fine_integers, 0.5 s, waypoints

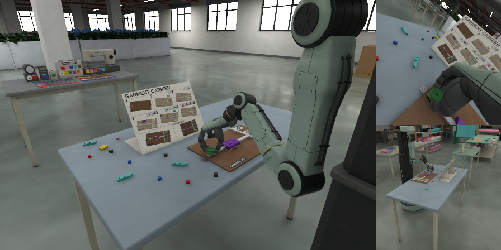R 461 8 899, 1 0 -100, 87 49 0, 31, tips 20 31 149, 31 81 150, 9 82 150, -13 51 68. Base. Camera -221 556 1387, 78 -49 -40, -53 -85 0
46121,808,89884,15871,27012,-11,3142,2030,3070,14856,3117,8091,14979,857,8153,14967,-1344,5139,6770,0,0,0

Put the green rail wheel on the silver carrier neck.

46127,807,89877,15877,27029,-29,3576,2013,2812,14832,3121,8380,14989,870,8420,14985,-1339,5058,6819,15,0,6
